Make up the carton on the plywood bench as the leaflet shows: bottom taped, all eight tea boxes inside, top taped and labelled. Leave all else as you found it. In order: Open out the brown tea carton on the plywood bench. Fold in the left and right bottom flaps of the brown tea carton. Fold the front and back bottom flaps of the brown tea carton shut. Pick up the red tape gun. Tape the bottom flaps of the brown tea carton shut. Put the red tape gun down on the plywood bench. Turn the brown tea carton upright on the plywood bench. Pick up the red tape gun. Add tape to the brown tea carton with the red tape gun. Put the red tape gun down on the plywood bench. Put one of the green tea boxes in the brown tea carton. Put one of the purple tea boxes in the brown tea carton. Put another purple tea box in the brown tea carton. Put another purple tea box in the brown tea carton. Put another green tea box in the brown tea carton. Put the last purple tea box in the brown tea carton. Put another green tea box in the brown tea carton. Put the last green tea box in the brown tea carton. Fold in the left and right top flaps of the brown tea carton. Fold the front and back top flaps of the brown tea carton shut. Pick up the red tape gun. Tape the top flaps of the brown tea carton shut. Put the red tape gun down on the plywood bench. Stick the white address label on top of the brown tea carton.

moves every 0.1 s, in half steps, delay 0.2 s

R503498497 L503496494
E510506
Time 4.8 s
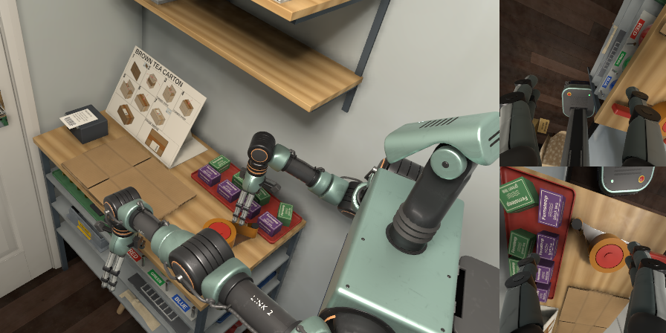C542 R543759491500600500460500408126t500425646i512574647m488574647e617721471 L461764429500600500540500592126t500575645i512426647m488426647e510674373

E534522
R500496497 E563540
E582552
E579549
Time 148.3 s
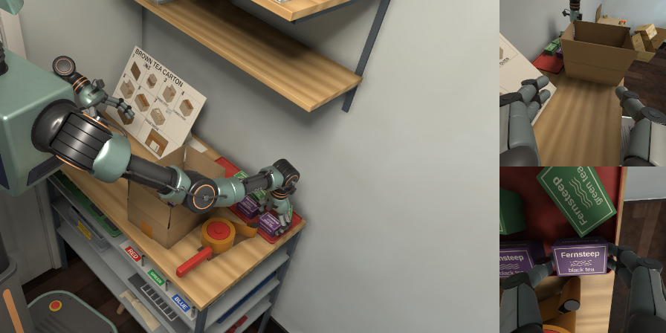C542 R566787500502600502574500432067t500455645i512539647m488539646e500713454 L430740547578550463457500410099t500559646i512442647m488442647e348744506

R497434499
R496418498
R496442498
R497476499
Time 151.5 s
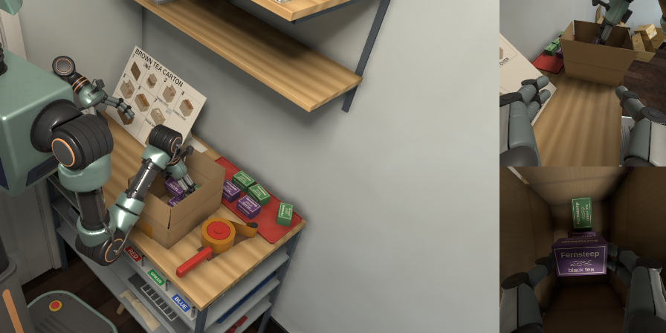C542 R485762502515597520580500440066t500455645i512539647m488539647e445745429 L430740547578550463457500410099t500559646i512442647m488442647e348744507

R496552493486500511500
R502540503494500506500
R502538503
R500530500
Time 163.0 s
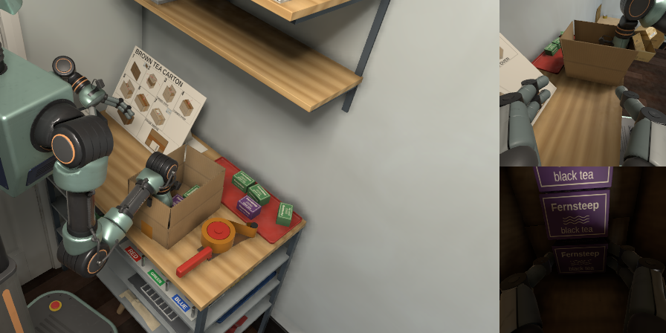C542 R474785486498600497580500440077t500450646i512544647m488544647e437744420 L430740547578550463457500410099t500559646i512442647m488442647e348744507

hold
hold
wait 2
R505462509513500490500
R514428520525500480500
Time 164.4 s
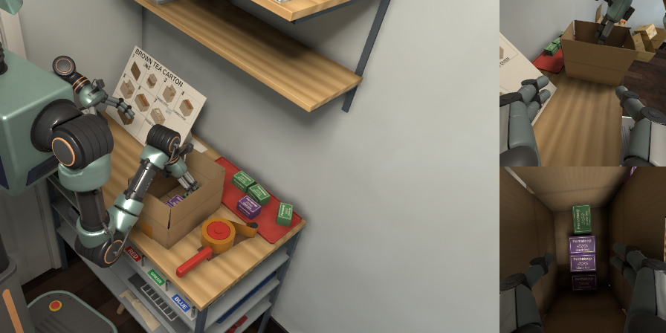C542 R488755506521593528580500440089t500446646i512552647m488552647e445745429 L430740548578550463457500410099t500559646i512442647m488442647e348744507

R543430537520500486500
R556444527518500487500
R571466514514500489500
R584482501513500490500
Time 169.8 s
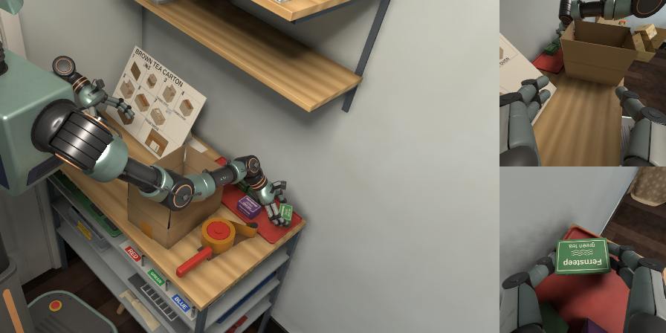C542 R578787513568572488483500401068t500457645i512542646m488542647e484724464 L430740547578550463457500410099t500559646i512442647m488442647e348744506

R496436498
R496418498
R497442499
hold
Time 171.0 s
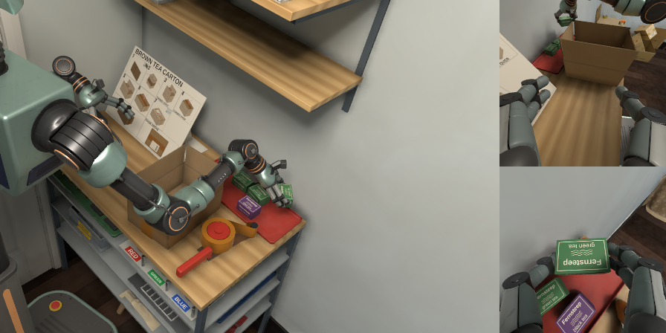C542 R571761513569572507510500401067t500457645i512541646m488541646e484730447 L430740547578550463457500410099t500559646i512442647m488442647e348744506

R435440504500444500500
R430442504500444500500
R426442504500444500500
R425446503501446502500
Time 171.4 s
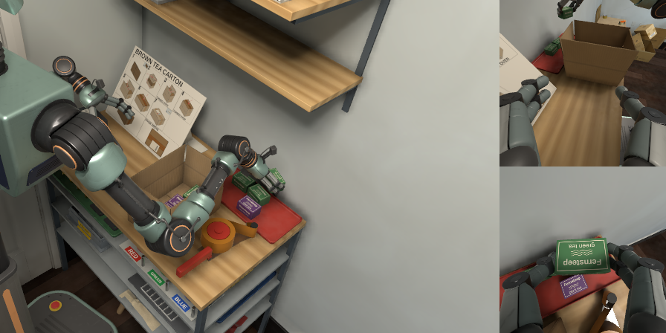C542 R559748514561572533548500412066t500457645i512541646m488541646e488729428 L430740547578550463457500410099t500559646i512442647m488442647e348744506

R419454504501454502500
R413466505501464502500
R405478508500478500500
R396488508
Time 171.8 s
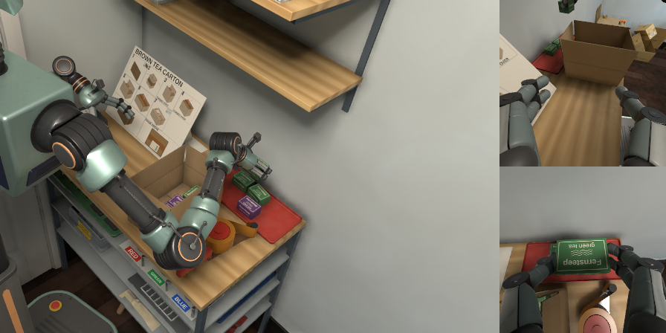C542 R542738516546572553576500435066t500457645i512541646m488541646e496718412 L431740547578550463457500410099t500559646i512442647m488442647e348744507

R391496509
R391498509
R401498505
R410500505
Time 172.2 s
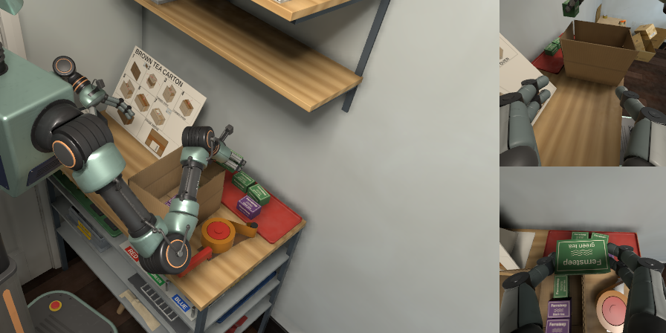C542 R521736518542572556580500440066t500457645i512541646m488541646e488726413 L430740547578550463457500410099t500559646i512442647m488442647e348744507

R420510506
R436528506
R455552506
R480578505
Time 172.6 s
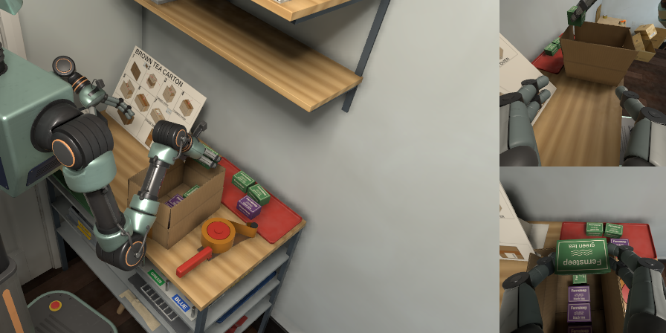C542 R502738519542572556580500440066t500457645i512541646m488541646e459743426 L430740547578550463457500410099t500559646i512442647m488442647e348744507

R499596503
R508602505
R508594505
R505570504
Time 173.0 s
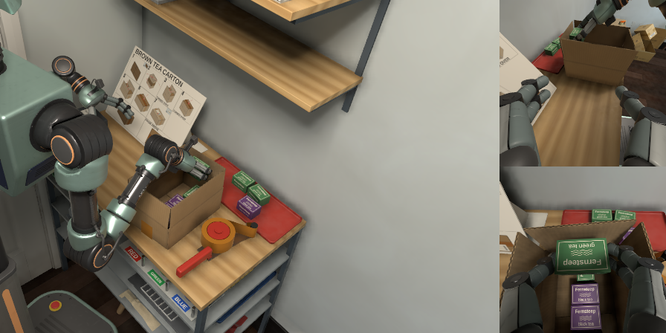C542 R499756521542572555580500440066t500457645i512541646m488541646e440745425 L430740547578550463457500410099t500559646i512442647m488442647e348744507

R501550502
R501540502
R501536502
R500528500
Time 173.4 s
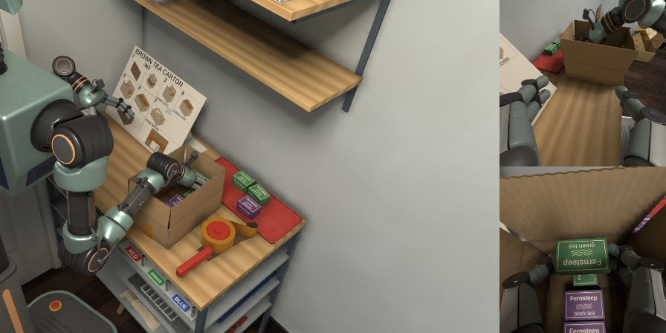C542 R500771522542572555580500440066t500457645i512541646m488541646e437744421 L430740547578550463457500410099t500559646i512442647m488442647e348744507

R499516498t500508500i500494500m500494500
R499506498t500502500i500498500m500499500
R497500499t500499500i500501500m500501500
Rt500498500i500502500m500502500
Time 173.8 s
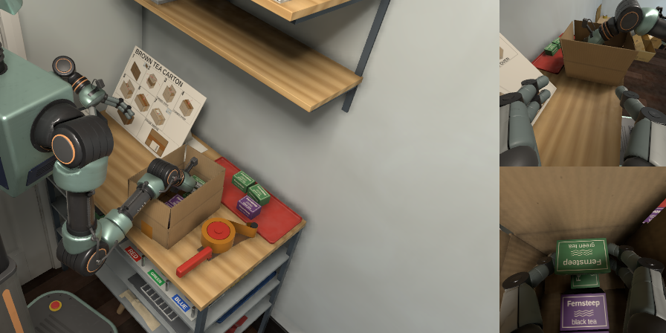C542 R500776522542572555580500440067t500457646i512541646m488541647e437744421 L430740547578550463457500410099t500559646i512442647m488442647e348744507

Rt500497500i500504500m500504500
Rt500495500i500506500m500506500
Rt500491500i500510500m500509500
Rt500493500i500508500
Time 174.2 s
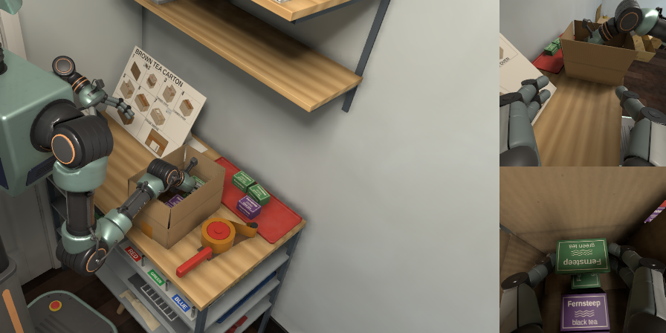C542 R500776522542572556580500440073t500454646i512544647m488544647e436744421 L430740547578550463457500410099t500559646i512442647m488442647e348744507

Ri500505500m500505500
Rt500499500
hold
hold
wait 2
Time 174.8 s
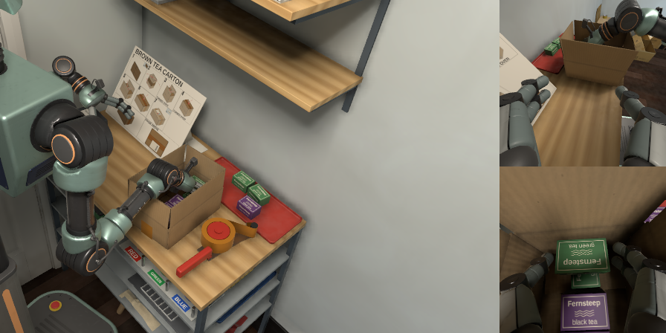C542 R500776522542572555580500440088t500447646i512552647m488552647e436744421 L430740547578550463457500410099t500559646i512442647m488442647e348744507

R496452493
R493406488
R491386489
R492388491t500501500i500499500m500499500
R497390495498500501500
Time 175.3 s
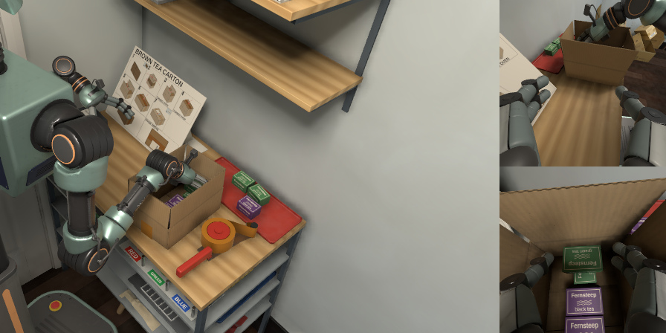C542 R499764521542572556580500440088t500447646i512552647m488552647e437744421 L430740547578550463457500410099t500559646i512442647m488442647e348744507

R503400498
R524420505496498505500
R547442509491498508500
R577470517486500511500
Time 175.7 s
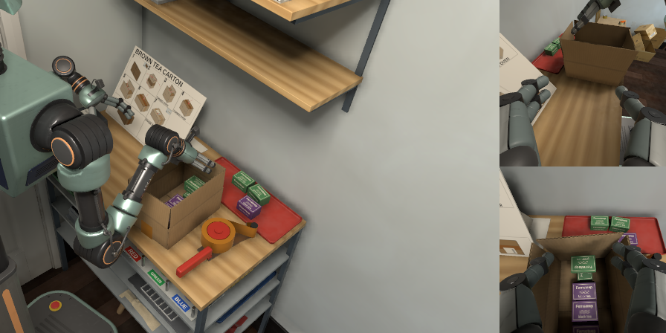C542 R499742520541572555580500440087t500447646i512552647m488552647e445745428 L430740547578550463457500410099t500559646i512442647m488442647e348744507

R599488522482500513500
R608498524482502513500
R602506523483504515500
R592522522485506514500
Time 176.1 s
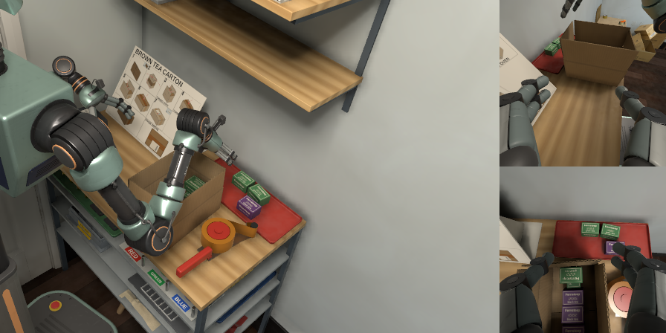C542 R518737524535581546580500440087t500447646i512552647m488551647e475737435 L431740547578550463457500410099t500559646i512442647m488442647e348744507

R587540521484510512500
R579558516486516511500
R574572514486518511500
R565582512487518513500
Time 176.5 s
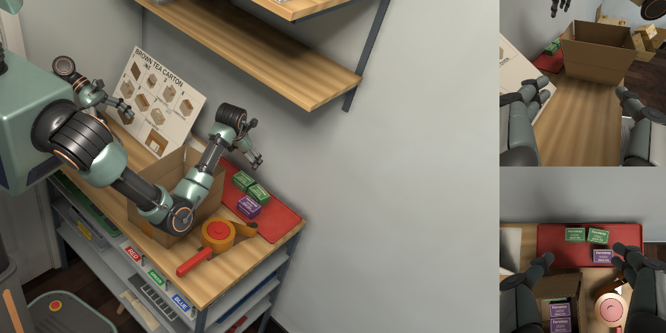C542 R538743529528590534576501435087t500447646i512552647m488551647e487728445 L430740547578550463457500410099t500559646i512442647m488442647e348744506

R560588511487518513500
R552590506487518510500
R541586503489516509500
R522556501492510507500
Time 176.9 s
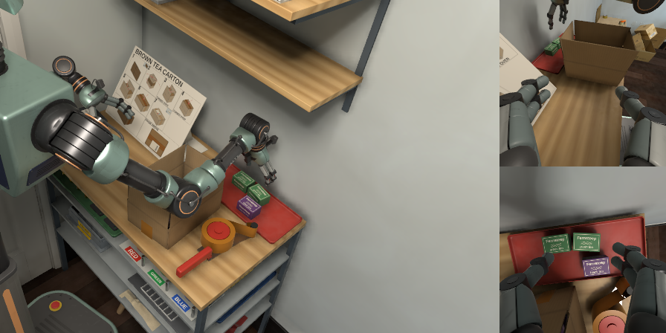C542 R553762531522595521566501425087t500447646i512552647m488551647e490723457 L430740547578550463457500410099t500559646i512442647m488442647e348744506

R506526499497506502500
hold
R496500498
hold
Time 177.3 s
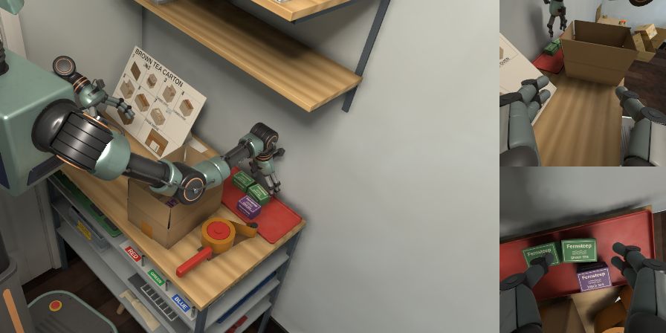C542 R557772531518597515561500421087t500447646i512552647m488551647e491718465 L431740547578550463457500410099t500559646i512442647m488442647e348744506

hold
R480490470500490500500
R461484442500482500500
R453494428500478500500
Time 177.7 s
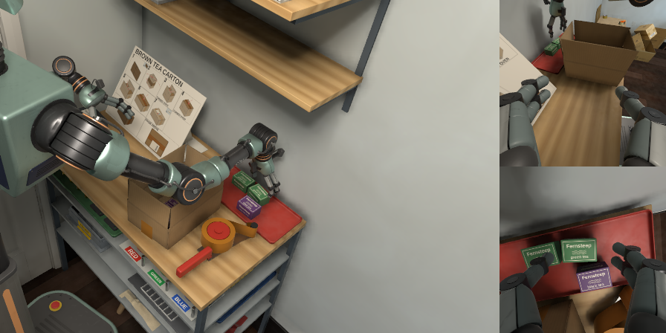C542 R557772531519597515562500421087t500447646i512552647m488551647e491718465 L430740547578550463457500410099t500559646i512442647m488442647e348744506

R456506433500478500500
R473508458500486500500
R488504484
R495500499
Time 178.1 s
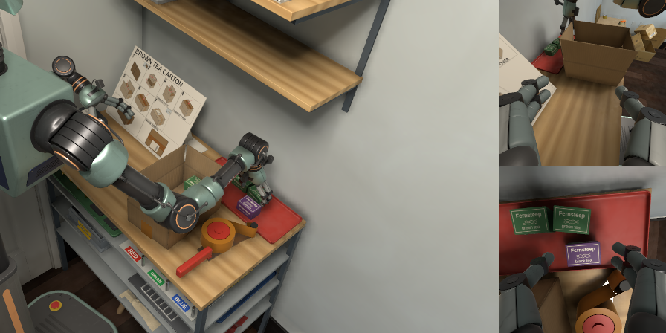C542 R548772517517597518573500431087t500447646i512552647m488551647e489726447 L430739547578550463457500410099t500559646i512442647m488442647e348744506

hold
hold
R498496497
hold
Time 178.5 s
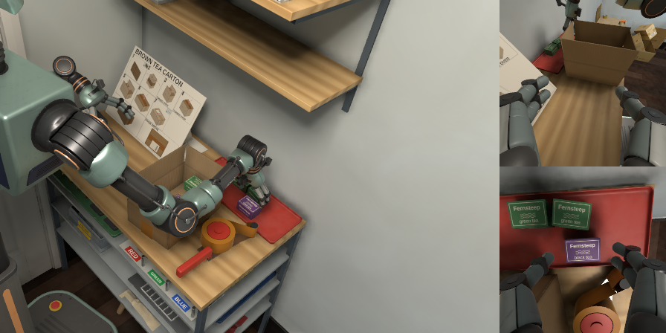C542 R548772517516597518573500432087t500447646i512552647m488551647e489727444 L431740548578550463457500410099t500559646i512442647m488442647e348744507

hold
R499530498
R499562498
R498562497
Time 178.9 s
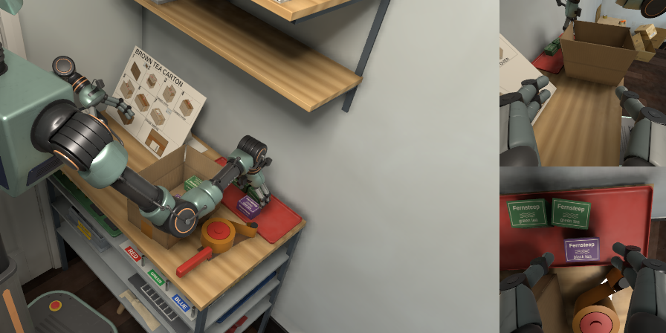C542 R548772516517597518573500432087t500447646i512552647m488551647e489727444 L430740547578550463457500410099t500559646i512442647m488442647e348744506

R499540498
R496528498
R496518498
R497508499
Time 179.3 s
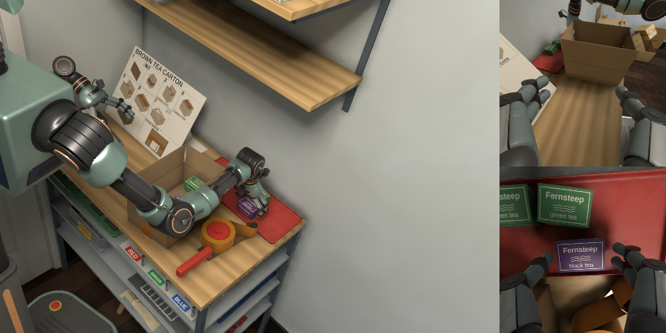C542 R548785516516597518573500432087t500447646i512552647m488551647e487729445 L430740547578550463457500410099t500559646i512442647m488442647e348744506

hold
hold
R497498499500498500500t500503500i500496500m500496500
Rt500511500i500488500m500488500
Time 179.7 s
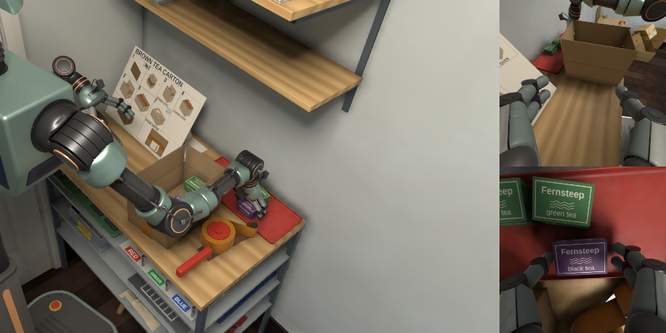C542 R548787516516597518573500432087t500447646i512552647m488551647e486729445 L430740547578550463457500410099t500559646i512442647m488442647e348744506

Rt500511500i500488500
Rt500509500i500495500m500495500
Rt500494500
Rt500498500i500497500m500497500
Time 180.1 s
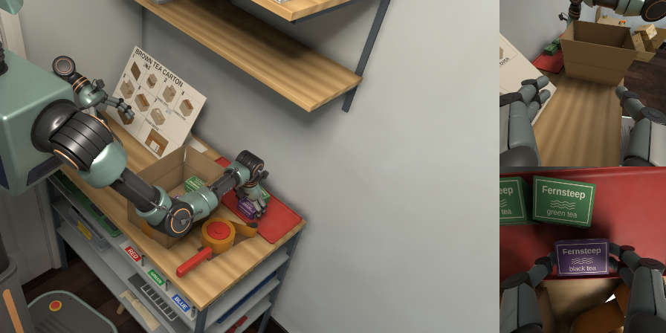C542 R548787516516597518574500433069t500456646i512542647m488542647e486729445 L430740547578550463457500410099t500559646i512442647m488442647e348744506

Rt500503500i500493500m500493500
Rt500511499i500489499m500490499
Rm500491499
Rt500512499i500490499m500490499
R499494498i500490499m500490499
R499480498
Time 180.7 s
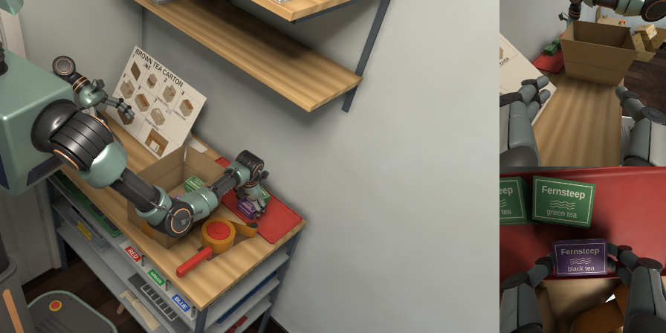C542 R548787516516597518574500433067t500455646i512539647m488539647e486729445 L430740547578550463457500410099t500559646i512442647m488442647e348744506

R497462499
R497436499
R497418499
R497440499
